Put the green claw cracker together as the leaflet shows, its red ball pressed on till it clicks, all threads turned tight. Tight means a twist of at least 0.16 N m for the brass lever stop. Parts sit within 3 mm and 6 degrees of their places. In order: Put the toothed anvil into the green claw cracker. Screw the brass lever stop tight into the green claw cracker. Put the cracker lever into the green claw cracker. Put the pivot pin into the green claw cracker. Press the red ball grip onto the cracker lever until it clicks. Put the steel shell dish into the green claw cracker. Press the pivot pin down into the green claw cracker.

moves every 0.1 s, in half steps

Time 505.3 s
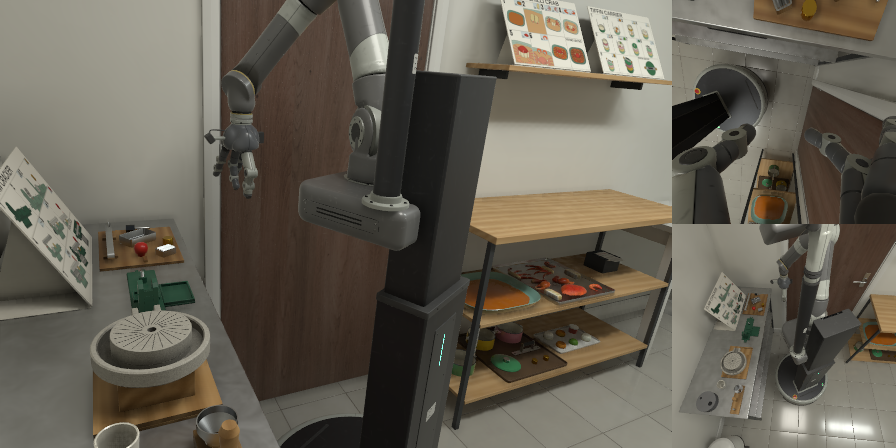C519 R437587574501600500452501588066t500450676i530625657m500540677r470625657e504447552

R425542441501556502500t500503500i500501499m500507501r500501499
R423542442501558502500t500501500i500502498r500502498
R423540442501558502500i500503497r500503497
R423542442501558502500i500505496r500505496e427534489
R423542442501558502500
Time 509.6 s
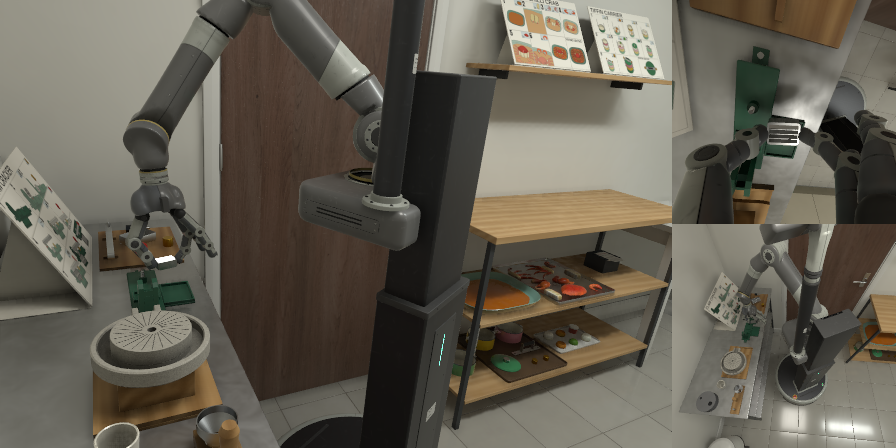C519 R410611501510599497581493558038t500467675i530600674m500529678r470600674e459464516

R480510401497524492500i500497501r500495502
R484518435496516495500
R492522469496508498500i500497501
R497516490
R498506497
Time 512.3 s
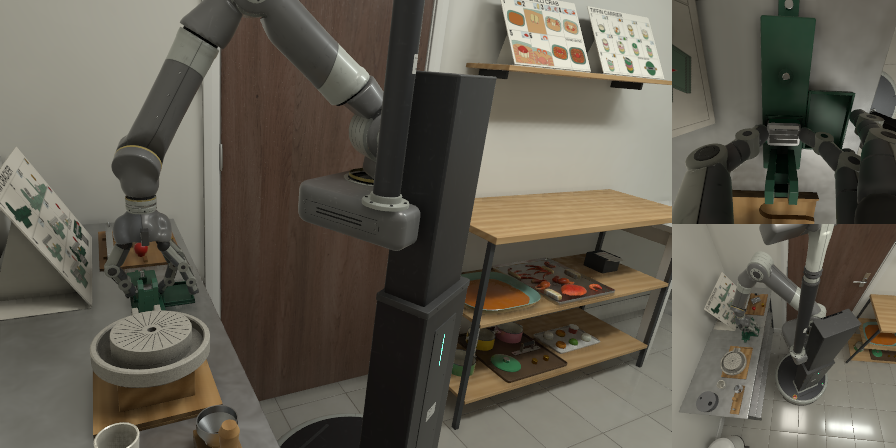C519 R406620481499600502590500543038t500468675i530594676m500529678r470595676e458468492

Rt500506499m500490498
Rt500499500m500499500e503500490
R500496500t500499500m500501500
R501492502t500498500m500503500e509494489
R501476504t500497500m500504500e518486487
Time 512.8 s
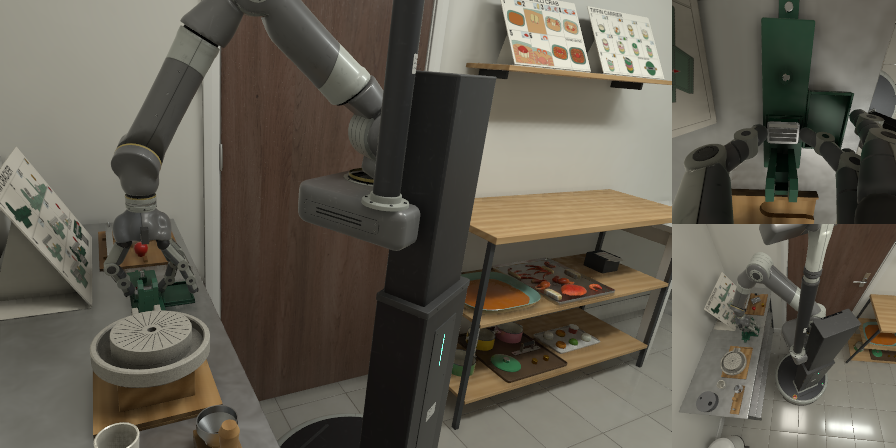C519 R406619481499600502590500543043t500465676i530594676m500532678r470595676e459468490

R500464510t500494500i500509496m500506500r500509496e524478495
R493460542500498500500t500495500i500519490m500505500r500517491
R485466578500496500500t500497500i500523486r500517490
R481480603499496498500i500518487r500516489
R481492613499496498500i500511491r500514489
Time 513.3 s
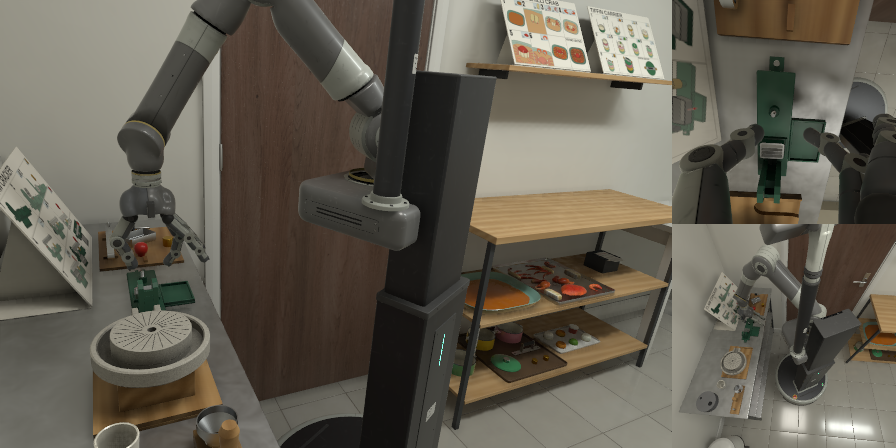C519 R403611496499600502589500545053t500461676i530617664m500537678r470613666e463462498

R478496615500494500500i500507494r500511492
R479496614500494500500i500505496r500507495
R479496614499494498500r500503497
R478498615
R479498617500496500500r500501499
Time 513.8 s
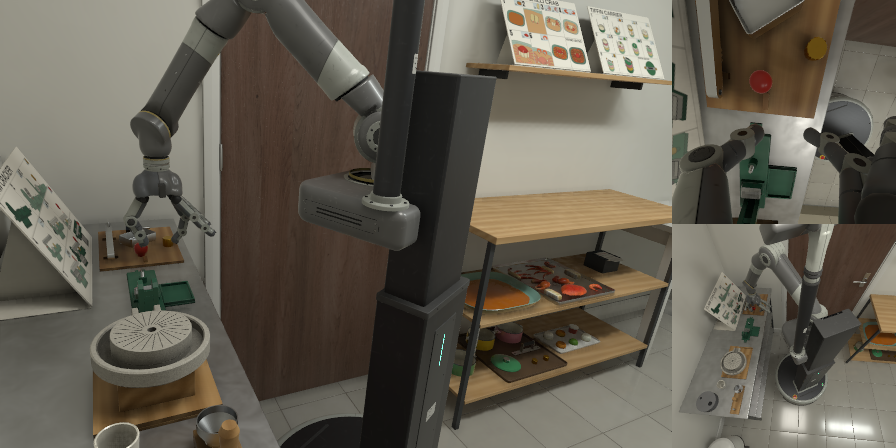C519 R397610531500600501587500550053t500461676i530625657m500537678r470621661e459464516

R481498613500494500500r500503497
R482496607498494501500r500503497
R484498596r500505496
R488498571500498500500r500503497e497514544
R492498543
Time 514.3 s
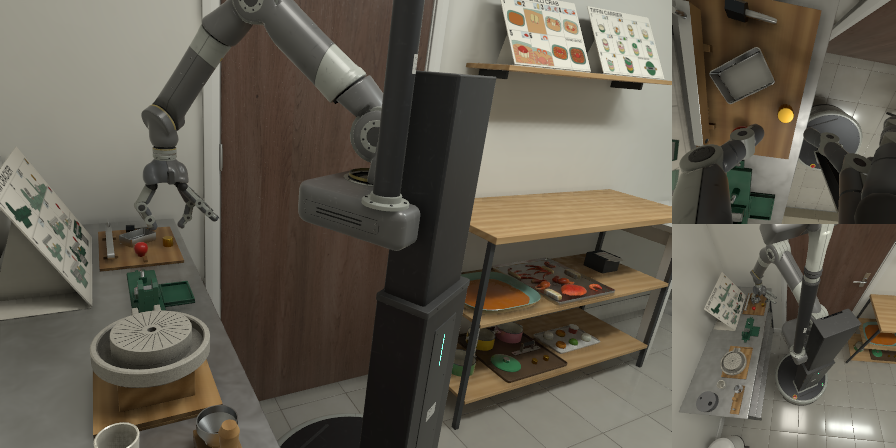C519 R393609555500600499585500553053t500461676i530625657m500537678r470622660e457469531

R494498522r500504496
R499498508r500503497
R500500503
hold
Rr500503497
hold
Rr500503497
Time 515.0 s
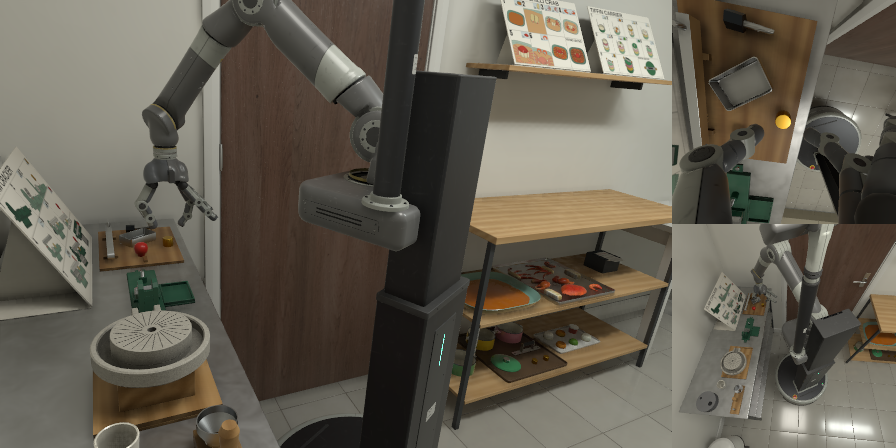C519 R392609558500600500585500553053t500461676i530625657m500537678r470618663e457469533

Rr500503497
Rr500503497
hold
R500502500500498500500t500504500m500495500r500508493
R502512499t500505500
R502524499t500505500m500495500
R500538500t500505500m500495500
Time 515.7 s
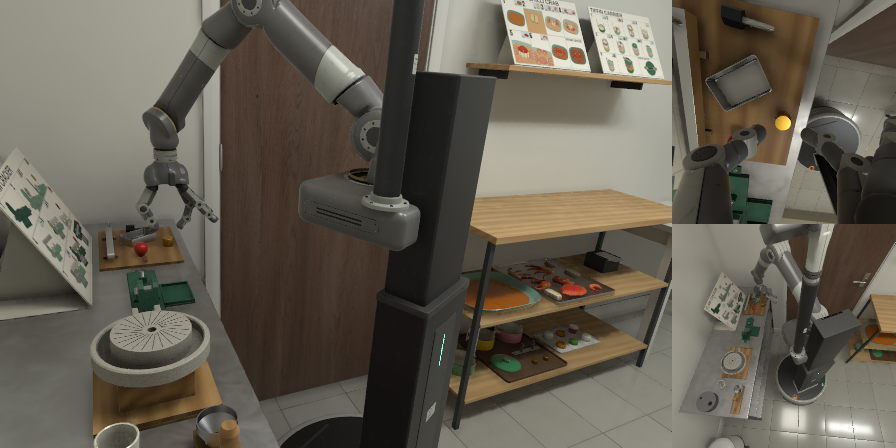C519 R393612558500600500584500554045t500465676i530625657m500533678r470620661e456471533

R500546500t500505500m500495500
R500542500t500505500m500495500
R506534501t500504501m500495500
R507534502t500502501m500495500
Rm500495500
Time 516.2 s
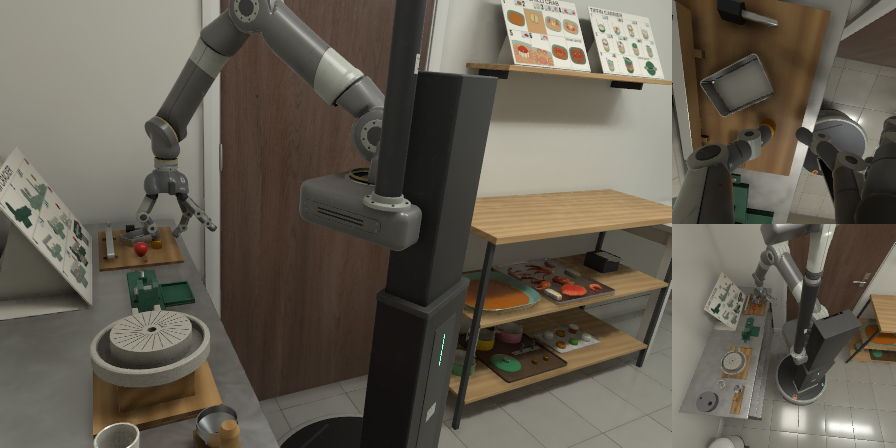C519 R391617557497600499584504554030t500472674i530625657m500525678r470621660e454474535

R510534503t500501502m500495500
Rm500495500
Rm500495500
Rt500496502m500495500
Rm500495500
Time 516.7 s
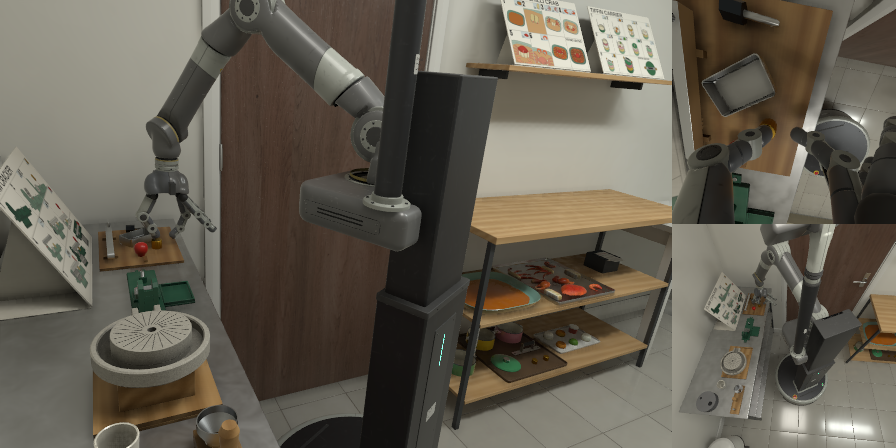C519 R391617557496600498584505554022t500472674i530625657m500518678r470621660e454474536

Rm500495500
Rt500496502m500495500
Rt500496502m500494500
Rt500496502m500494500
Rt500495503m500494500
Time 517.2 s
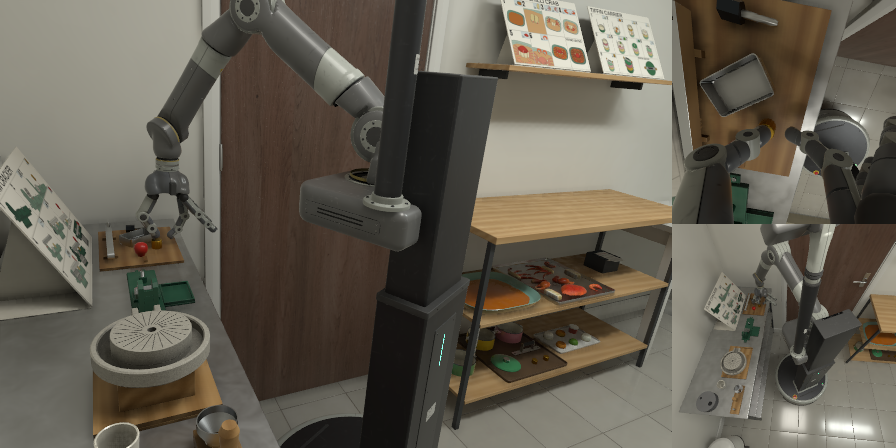C519 R391617557496600498584505554017t500470673i530625657m500510678r470621660e454474536

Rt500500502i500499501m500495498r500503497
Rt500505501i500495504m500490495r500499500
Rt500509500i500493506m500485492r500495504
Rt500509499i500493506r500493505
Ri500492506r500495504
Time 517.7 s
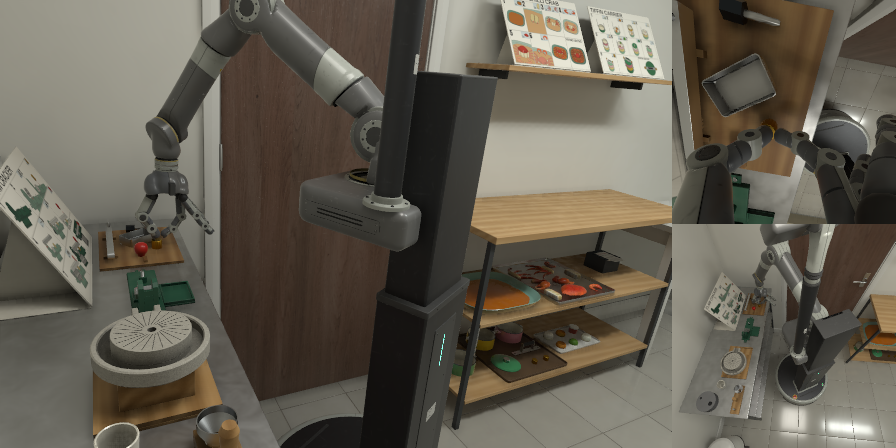C519 R391617557496600498584505554000t500473673i530619662m500495672r470613667e454474536

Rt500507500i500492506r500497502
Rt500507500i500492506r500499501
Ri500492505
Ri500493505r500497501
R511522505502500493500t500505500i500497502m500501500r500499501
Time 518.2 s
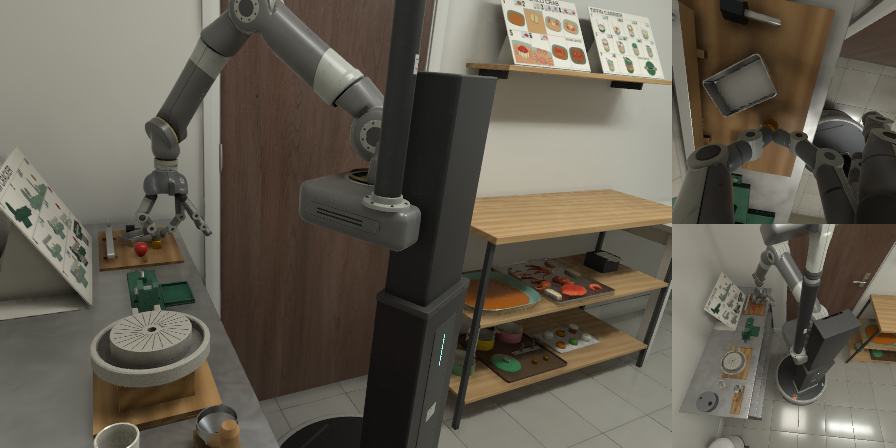C519 R391617557496600498584505554000t500474673i530607671m500494671r470608670e454474536

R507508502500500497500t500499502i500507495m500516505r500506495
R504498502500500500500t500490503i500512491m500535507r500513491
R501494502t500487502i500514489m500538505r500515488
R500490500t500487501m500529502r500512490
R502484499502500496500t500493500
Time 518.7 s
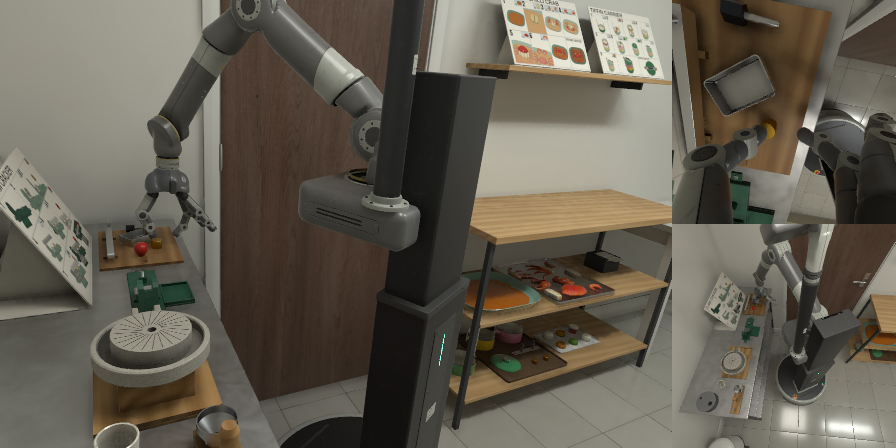C519 R391616557495600497584506554045t500463675i530614666m500532678r470622659e455472536

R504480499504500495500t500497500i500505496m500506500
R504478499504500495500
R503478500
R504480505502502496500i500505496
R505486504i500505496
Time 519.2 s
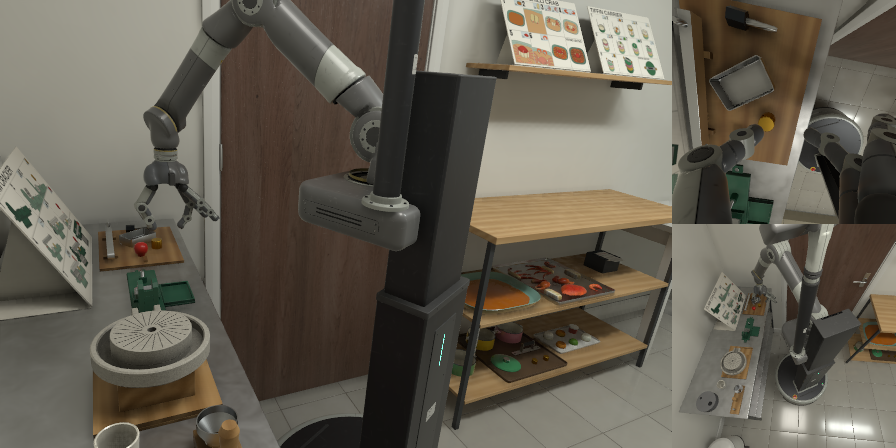C519 R392610558499600500584501554054t500460675i530617664m500537678r470625656e457470533

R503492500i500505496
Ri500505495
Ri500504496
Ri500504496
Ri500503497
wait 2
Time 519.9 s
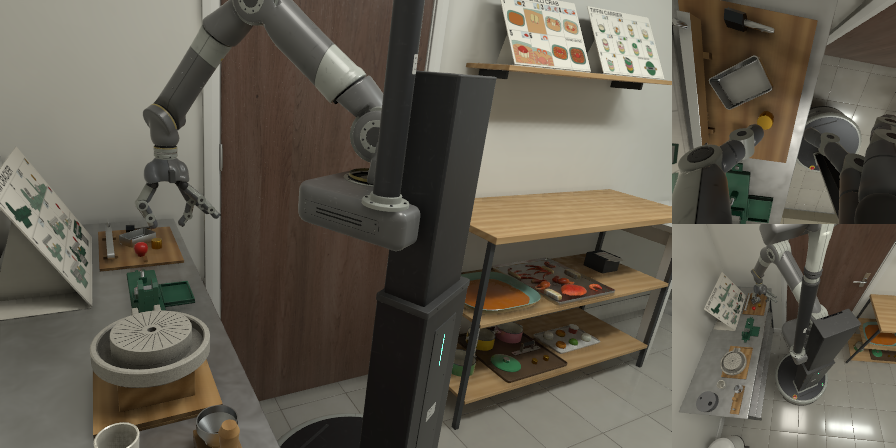C519 R393609558499600500584501554054t500460675i530619662m500537678r470625656e457469532

R487500489i500503497
R475500479i500503497
R471500474i500503497
R478502477i500503497
R487500489
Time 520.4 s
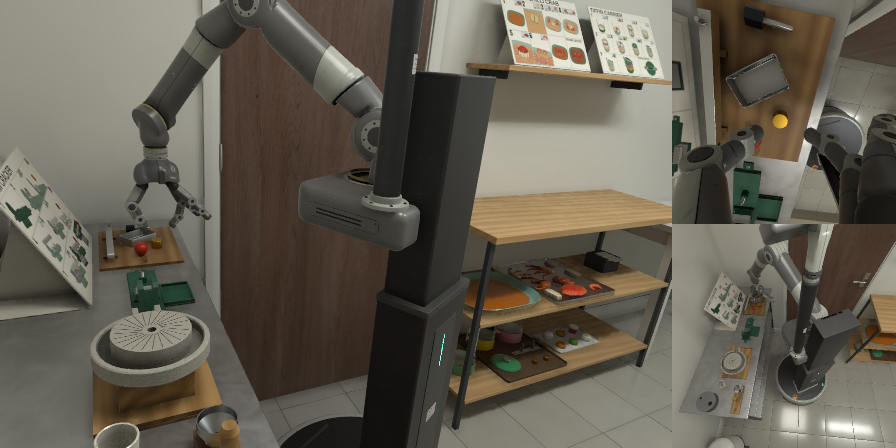C519 R387609553500600500584500554054t500460675i530617664m500537678r470625656e454471530

R495500496
hold
Ri500506495
hold
hold
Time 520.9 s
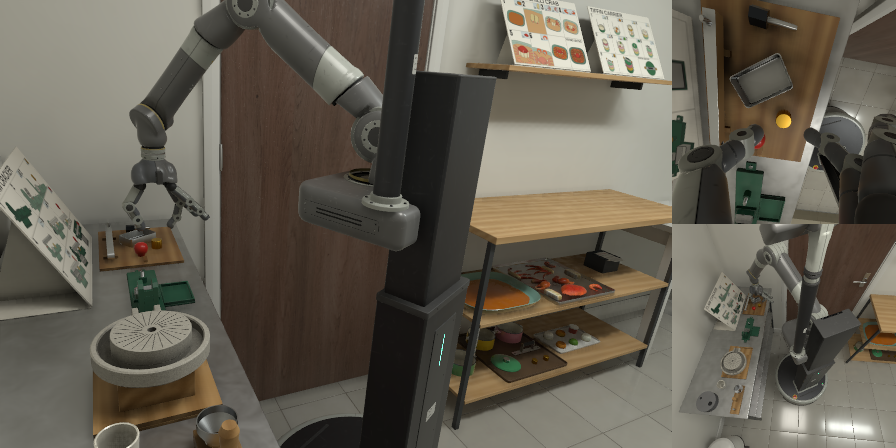C519 R386609552500600500584500554054t500460675i530618663m500537678r470625656e454471529

Ri500505496
Ri500505496
Ri500505496
Ri500504496
R500502500t500503500m500496500
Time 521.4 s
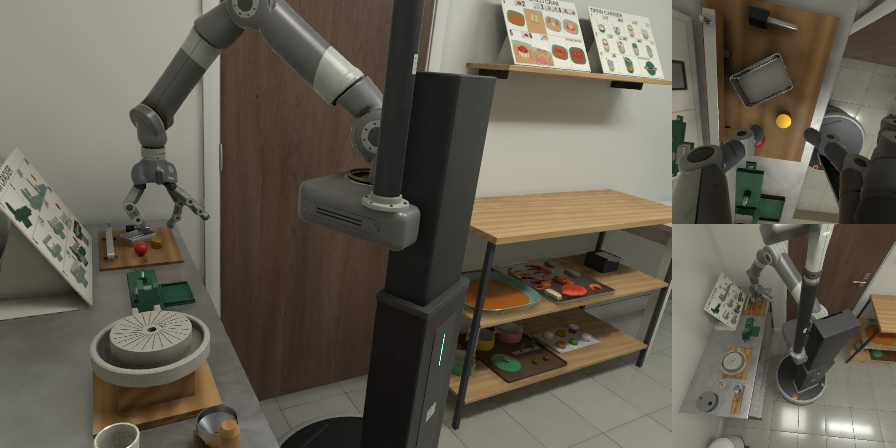C519 R386609552499600500584501554054t500460675i530623658m500537678r470625656e454471529

R500512500t500504500m500495500
R500526500
R500540500t500504500m500495500
R500546500t500504500m500495500
R500540500t500504500m500495500e484524512
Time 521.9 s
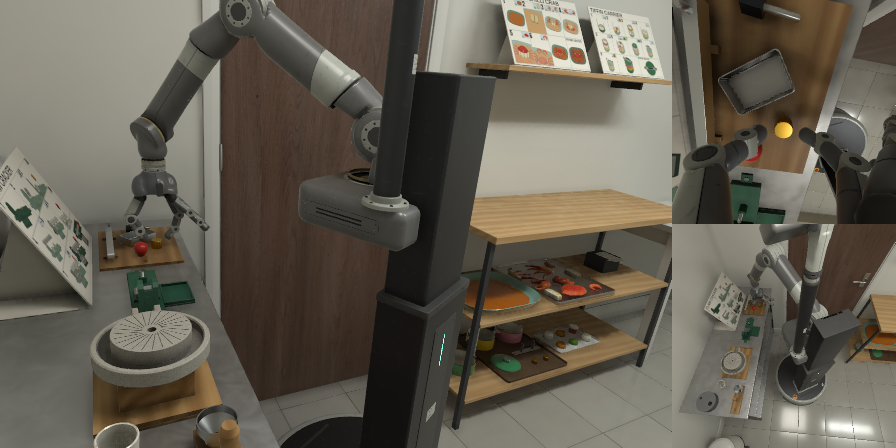C519 R386618552500600500584500554041t500466675i530624657m500530678r470625656e451476530

R503530500502498499500t500504500m500495500
R503516500t500504500m500496500
R502504499500500500500t500504500m500496500
Rt500504500m500496500
Rt500504500m500496500
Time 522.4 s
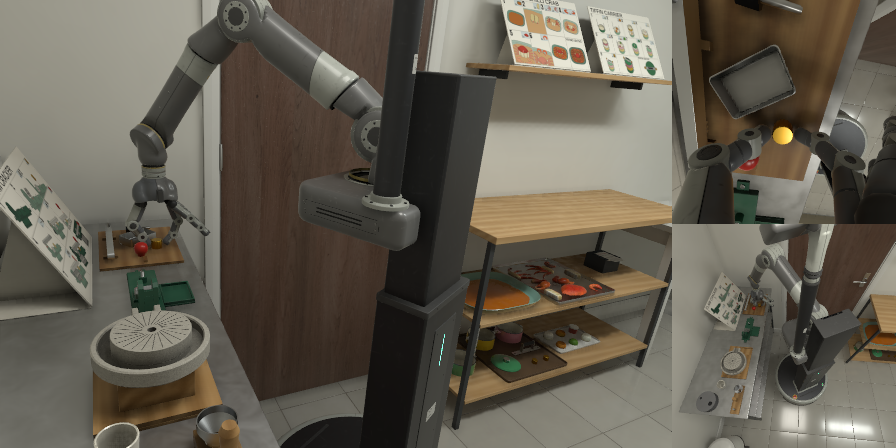C519 R387621552500600500584500554030t500471675i530624657m500524678r470625656e449478531

Rt500504500m500496500
Rt500504500m500496500
R500500500t500499500m500499500
Rt500503499i500498502m500494498r500498502
R500498500t500507498i500494505m500487495r500493506
R500482500t500511496i500493506m500483493r500493506
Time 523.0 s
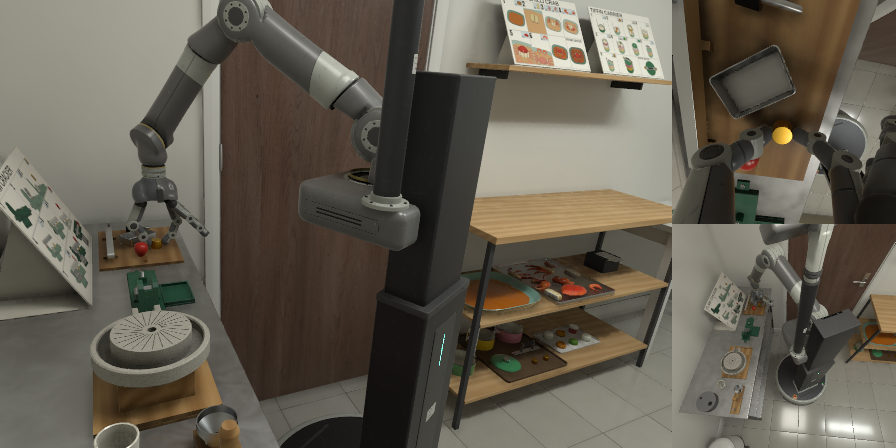C519 R387621552500600500584500554023t500473675i530621660m500520677r470621660e449478531

R500460497500496500500i500492506r500492506
R505444479500480500500t500511497i500492506r500492506
R508440457500460500500i500492506r500492506
R511456440500444500500i500492505r500492505
R515476432500434500500i500492505r500492505
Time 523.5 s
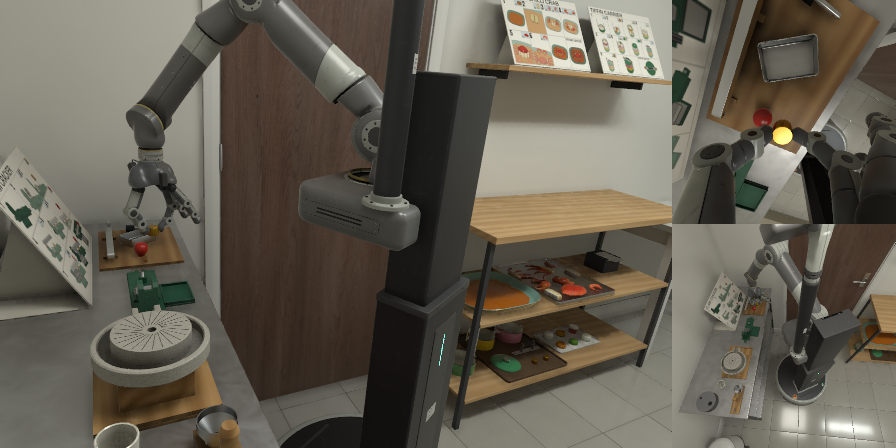C519 R389608542500600500561500579022t500474675i530609669m500520677r470609669e456469528

R515492429499430498500i500492505r500492505
R515498429499430498500i500492505r500492505
R515500429499432498500i500492504r500492505
R516498427500432500500e506492495
R516498427500432500500i500495502r500496502
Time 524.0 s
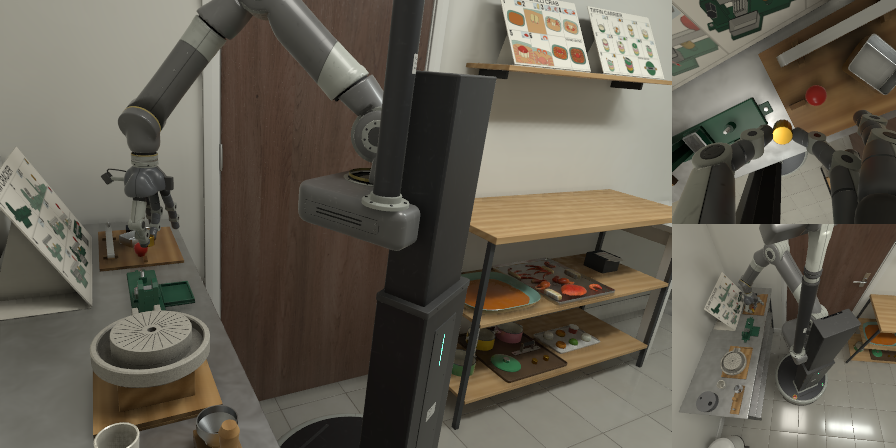C519 R393607522500600500498500600022t500474675i530598675m500520677r470599675e459465525

R515500429499432498500
R515500429499432498500
R515500429497432500500
R515502432498436501500
R514508441500444500500i500498501m500484495r500499500
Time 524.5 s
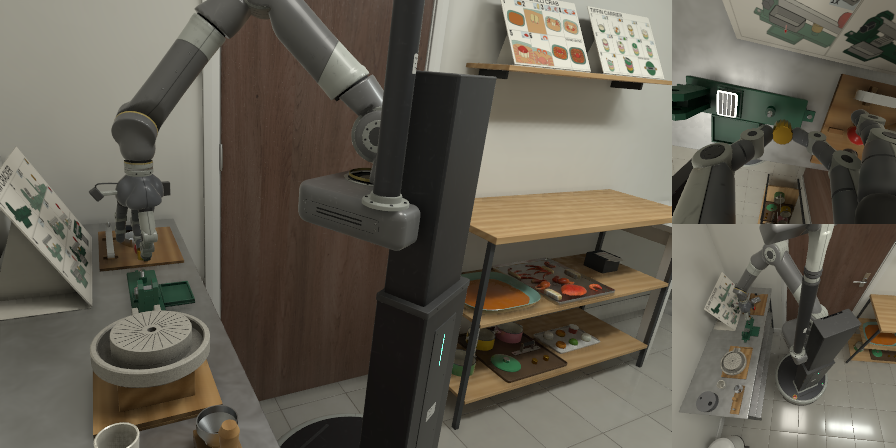C519 R397608503500600500439500579022t500474675i530596676m500520677r470597676e459464522

R509514459500460500500
R503518478499478498500
R503512490499492498500m500484494r500499500
R500504497498498501500
R502500499
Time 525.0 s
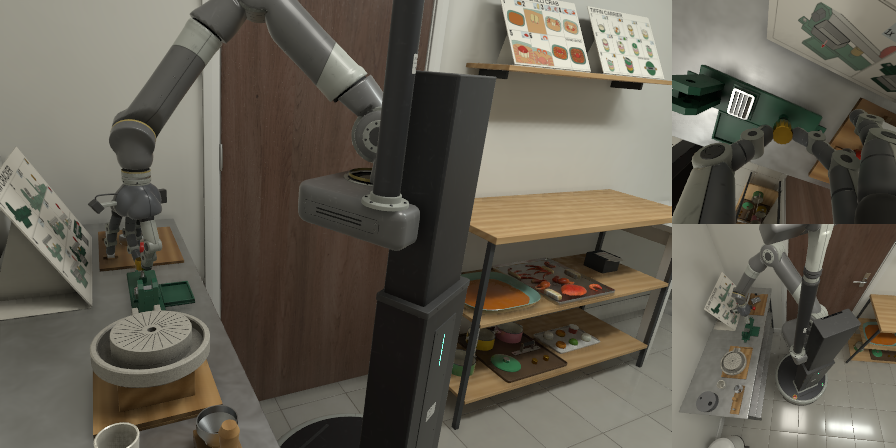C519 R397611498500600500427500569022t500474675i530594676m500520678r470595676e457466521

R500500500500500500500
hold
R500498500
hold
hold
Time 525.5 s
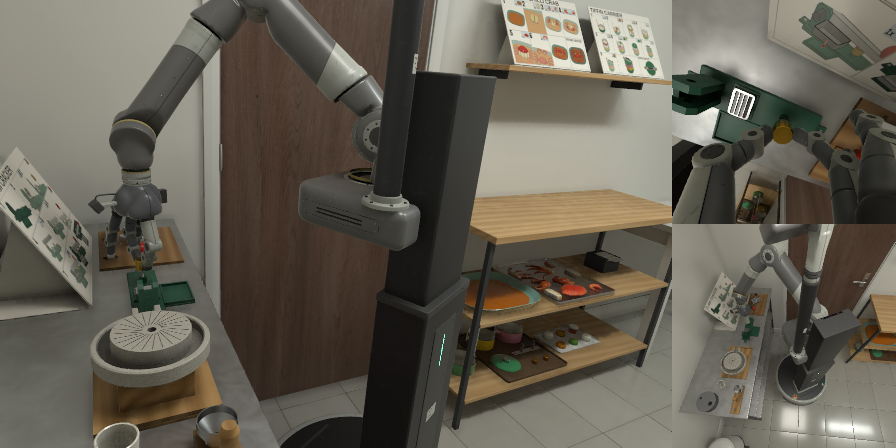C519 R397611498500600500427500569022t500474675i530594676m500520678r470595676e457466521

hold
R500504503501500502500
R502510503
R501514502
R501516502498500501500
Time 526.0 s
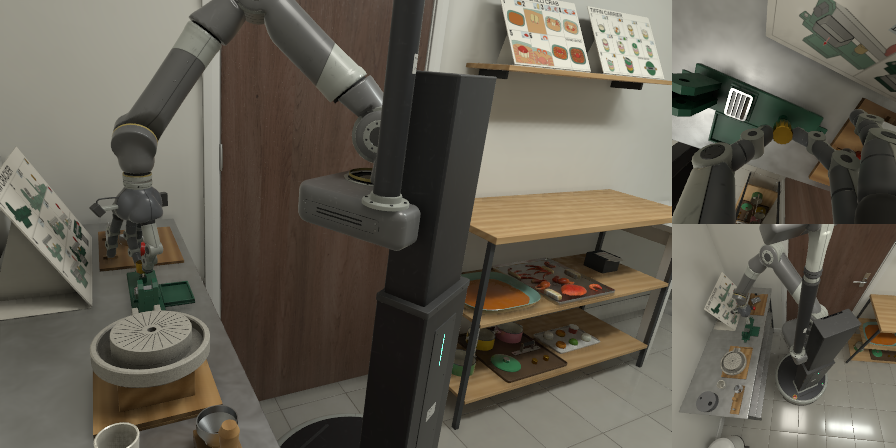C519 R397614498499600500427500568022t500474675i530594676m500520678r470595676e456467520

R500514500
R501510502500506500500
R501504502500538500500
R503500500500572500500
R503500500500586500500
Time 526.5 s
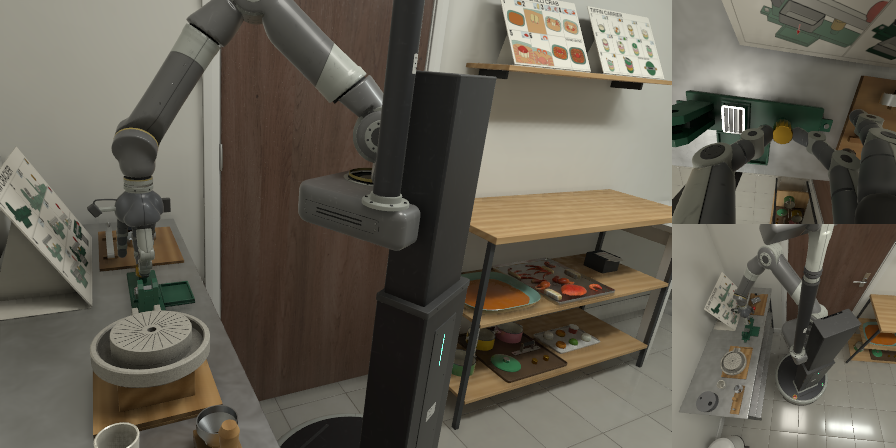C519 R398615498499600500457500590022t500474675i530594676m500520678r470595676e455468517

R503502500500580500500e502498472
R503500500500550500500
R503500500500520500500
R502500499500506500500
hold
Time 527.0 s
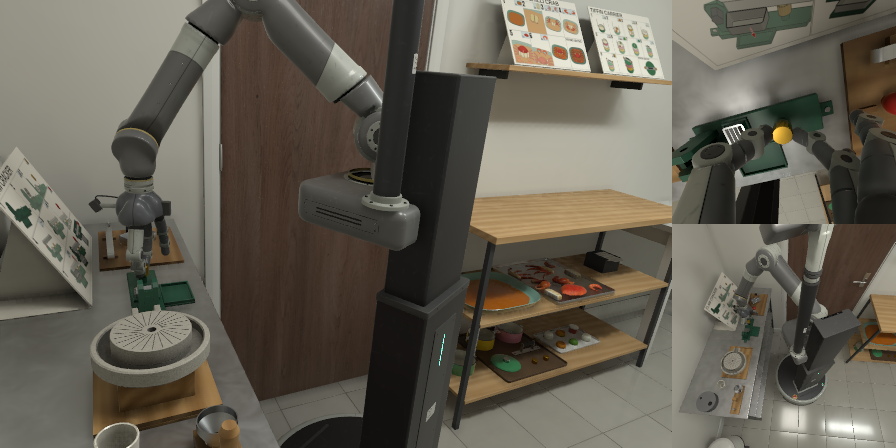C519 R398615498499600500488500599022t500474675i530594676m500520678r470595676e456467513

hold
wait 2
R498502514t500505498m500492497
R492502526500500497500t500499500m500499500
R475502533m500503501
R457504536t500501500m500506501
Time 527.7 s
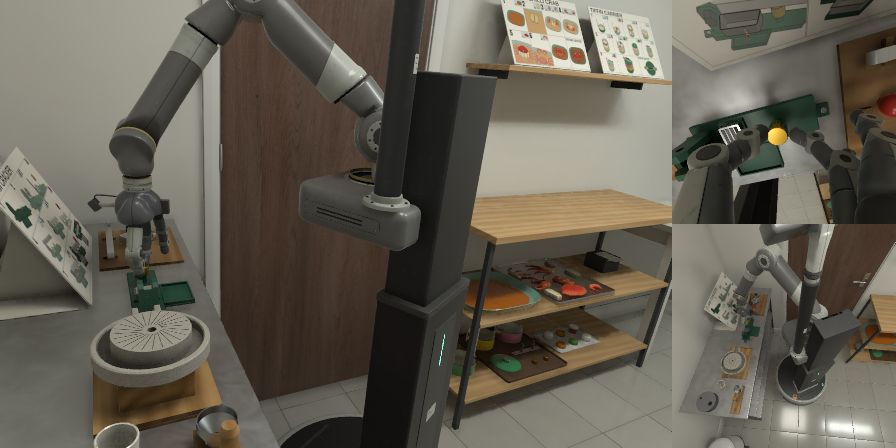C519 R396615501500600500487500599029t500466677i530594676m500518677r470595676e455468515

R464504546t500503499m500506501
R485504553t500503498i500509496m500510500r500509496
R518502549i500519490r500519490
R543500535i500520489r500520488
R562502504i500516489r500516489
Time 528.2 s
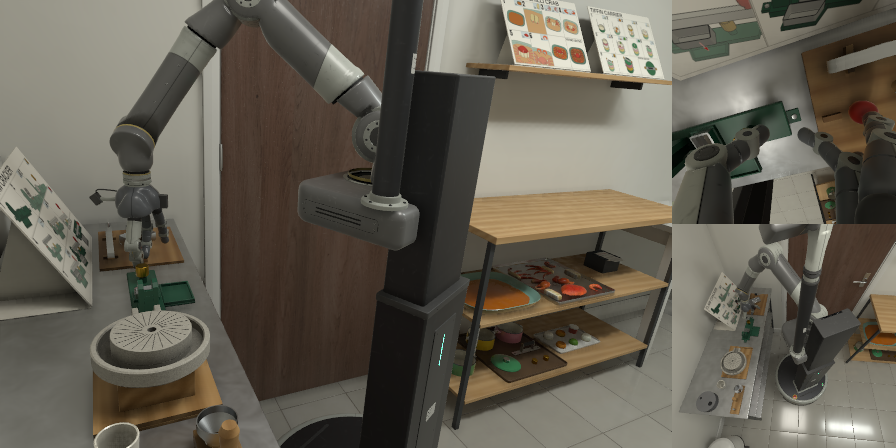C519 R394616512500600500489500599036t500470675i530611668m500530678r470611668e455469520

R560502474t500496500i500510492r500512490
R537502453t500493501i500509493r500509493
R509502449t500491502i500507494
R479502461t500490502r500503498
R459500478t500492502
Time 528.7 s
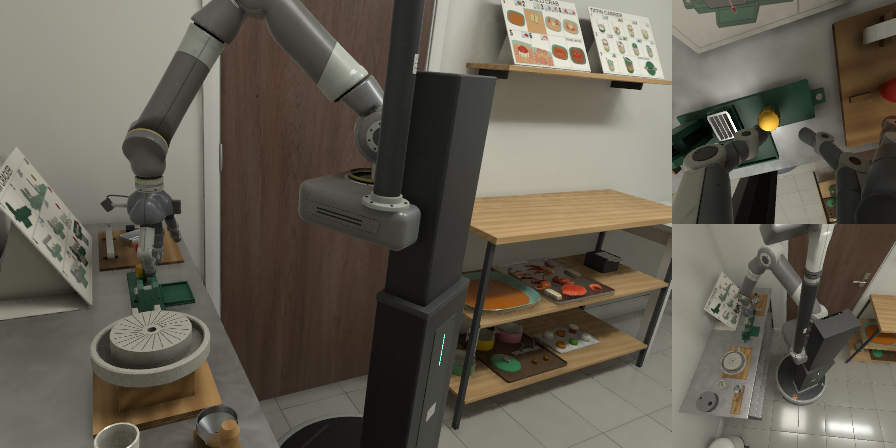C519 R401616503500600500488500599042t500465675i530624658m500530678r470625657e457466514

R448500501e480522510
R447498519
R463500537t500503500
R483500545t500506500
R515500544t500508499
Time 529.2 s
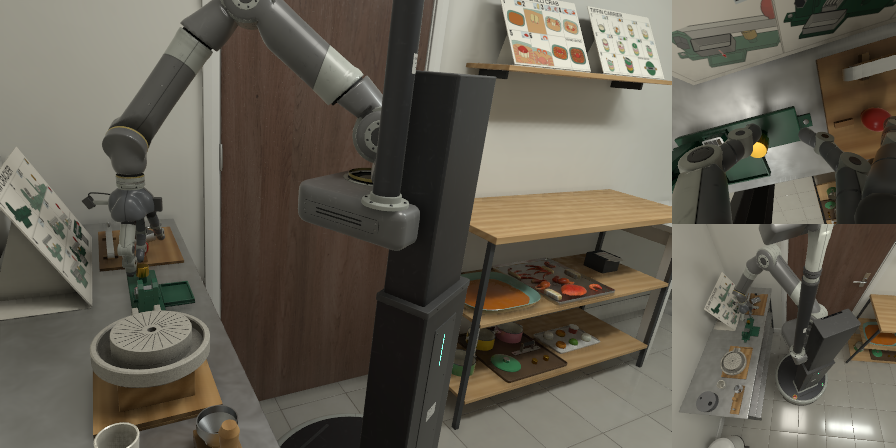C519 R391616506501600500488500599050t500457677i530624657m500530678r470624658e453471518

R543500535t500510499r500501499
R566502509t500509499
R570504476t500503500
R537502453t500496501
R508502450t500494501
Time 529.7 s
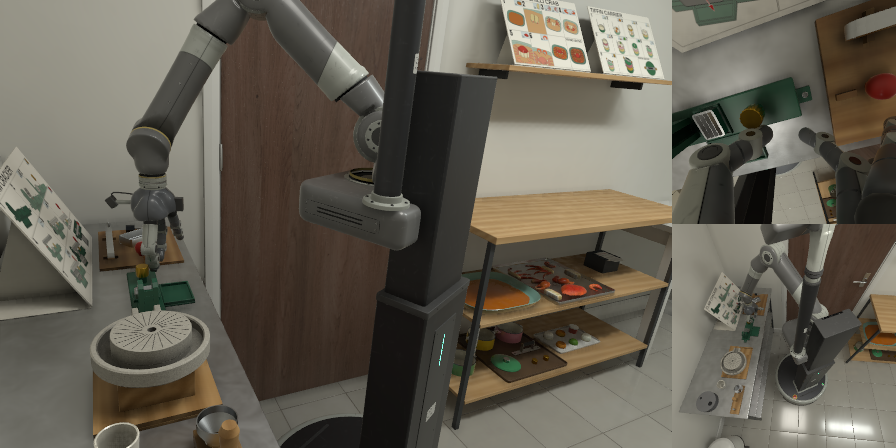C519 R402616508500600500489500599034t500473675i530625657m500530678r470623658e457466518

R479500461t500492501r500502498
R458500476t500491501
R443500500t500494501
R444500521
R461498538
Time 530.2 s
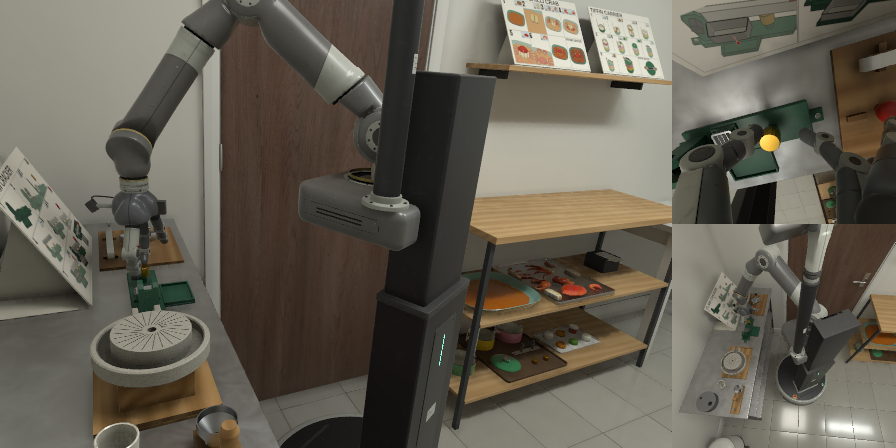C519 R395617502501600500487500599047t500460676i530625657m500530678r470623659e453470515

R484498546t500505500
R515500544t500507499
R542500537t500509499
R567502510t500509499
R573504479t500504499
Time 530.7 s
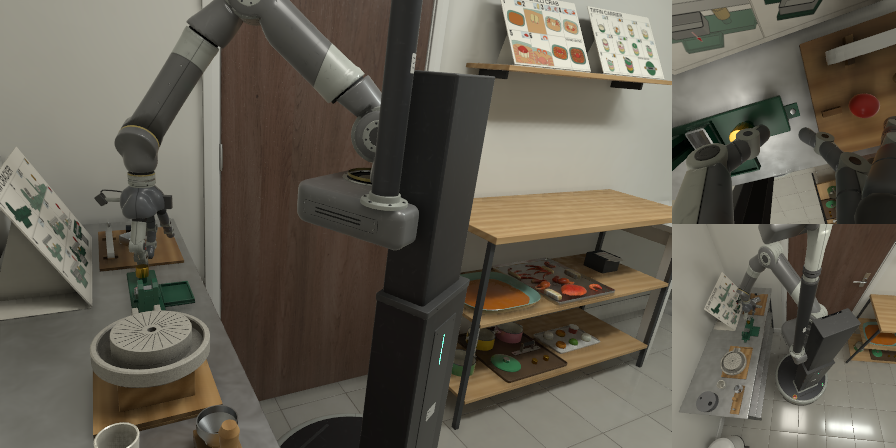C519 R397616512500600500490500599035t500472675i530625657m500530678r470623659e456468520

R540502453t500496501
R508502450t500494501
R481502460t500492502e491510484
R463500473t500492502
R466498478t500493501
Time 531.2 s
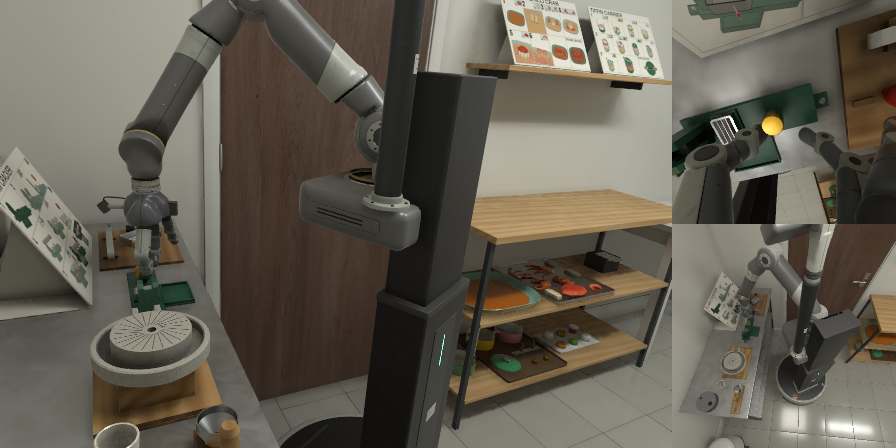C519 R400617502501600500488500599042t500465676i530625657m500530678r470623659e456468515

R483500477
R498500484t500501500
R501498492t500504500
hold
R500500500
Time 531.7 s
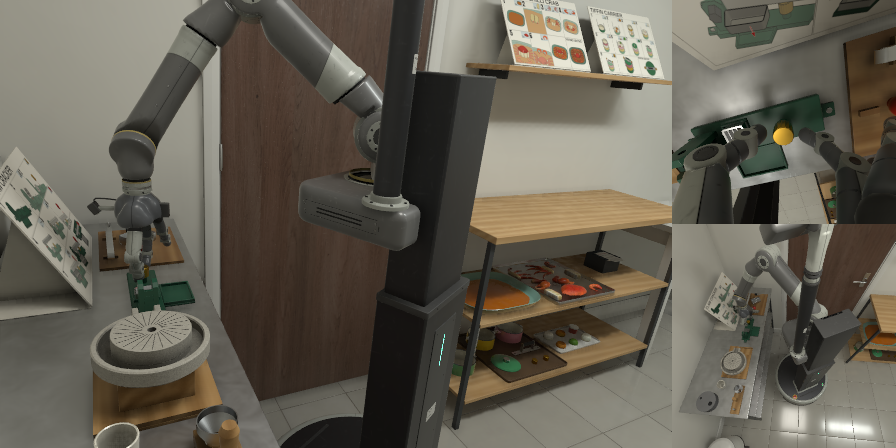C519 R397617498500600500488500599042t500465676i530625657m500530678r470623659e455468513

hold
hold
Rt500501500
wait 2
R498500514
R493500528
